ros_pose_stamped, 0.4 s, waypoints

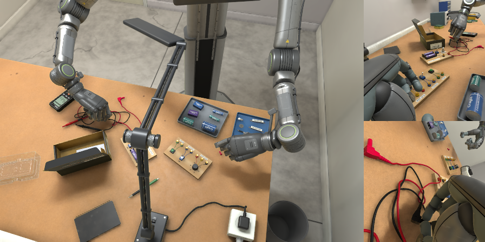R 436 -541 27, 38 -9 -92, 27 96 2, 0, tips 20 47 127, 22 66 129, 8 53 74, -12 51 66, -26 50 60. L 620 -20 94, -45 -29 -84, -27 95 -18, 27, tips 19 -24 128, 19 -87 130, 8 -52 88, -12 -48 78, -26 -47 71. Camera 1065 -216 960, -54 3 -84, 8 100 -1
right_pose: {position: {x: 0.4357, y: -0.5405, z: 0.0269}, orientation: {x: 0.134, y: 0.970, z: -0.019, w: 0.201}}
right_gripper: {position: 0.0000}
right_thumb: {thumb_x: 0.0202, thumb_y: 0.0470, thumb_z: 0.1266}
right_index: {index_x: 0.0220, index_y: 0.0664, index_z: 0.1293}
right_middle: {middle_x: 0.0078, middle_y: 0.0534, middle_z: 0.0741}
right_ring: {ring_x: -0.0117, ring_y: 0.0515, ring_z: 0.0659}
right_little: {little_x: -0.0263, little_y: 0.0501, little_z: 0.0598}
left_pose: {position: {x: 0.6204, y: -0.0201, z: 0.0944}, orientation: {x: 0.108, y: -0.954, z: 0.124, w: 0.249}}
left_gripper: {position: 0.0274}
left_thumb: {thumb_x: 0.0194, thumb_y: -0.0244, thumb_z: 0.1281}
left_index: {index_x: 0.0194, index_y: -0.0868, index_z: 0.1297}
left_middle: {middle_x: 0.0077, middle_y: -0.0522, middle_z: 0.0879}
left_ring: {ring_x: -0.0116, ring_y: -0.0475, ring_z: 0.0781}
left_little: {little_x: -0.0256, little_y: -0.0467, little_z: 0.0708}

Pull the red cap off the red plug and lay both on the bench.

right_pose: {position: {x: 0.4106, y: -0.5858, z: 0.0344}, orientation: {x: 0.200, y: 0.971, z: -0.018, w: 0.132}}
right_thumb: {thumb_x: 0.0210, thumb_y: 0.0520, thumb_z: 0.1240}
right_index: {index_x: 0.0231, index_y: 0.0600, index_z: 0.1256}
right_middle: {middle_x: 0.0077, middle_y: 0.0535, middle_z: 0.0740}
right_ring: {ring_x: -0.0120, ring_y: 0.0510, ring_z: 0.0663}
right_little: {little_x: -0.0259, little_y: 0.0501, little_z: 0.0597}
left_pose: {position: {x: 0.6201, y: -0.0201, z: 0.0945}, orientation: {x: 0.108, y: -0.954, z: 0.124, w: 0.249}}
left_gripper: {position: 0.0276}
left_thumb: {thumb_x: 0.0195, thumb_y: -0.0245, thumb_z: 0.1281}
left_index: {index_x: 0.0199, index_y: -0.0870, index_z: 0.1297}
left_middle: {middle_x: 0.0077, middle_y: -0.0523, middle_z: 0.0880}
left_ring: {ring_x: -0.0116, ring_y: -0.0469, ring_z: 0.0774}
left_little: {little_x: -0.0255, little_y: -0.0465, little_z: 0.0702}
